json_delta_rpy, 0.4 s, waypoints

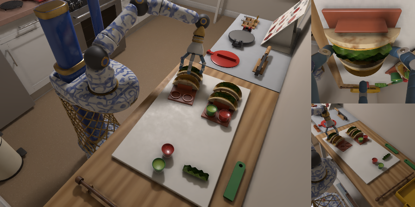R 398 331 88, 11 -48 -87, 94 -23 24, 106, tips 0 -68 146, 54 32 146, -45 26 147. Base. Camera 715 -507 785, -36 56 -74, 84 55 1

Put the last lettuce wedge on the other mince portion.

{"arm": {"position": {"x": 2.5, "y": -6.8, "z": 24.3}, "rotation": {"roll": 0.0, "pitch": -0.7, "yaw": 0.1}, "grip": 0.92, "thumb": {"thumb_x": 0.0, "thumb_y": -5.7, "thumb_z": 0.0}, "index": {"index_x": 9.1, "index_y": 5.0, "index_z": 0.0}, "middle": {"middle_x": -17.9, "middle_y": 10.5, "middle_z": 0.0}}, "base": {"forward": 0.1, "left": 0.0, "turn_left": 0.0}}
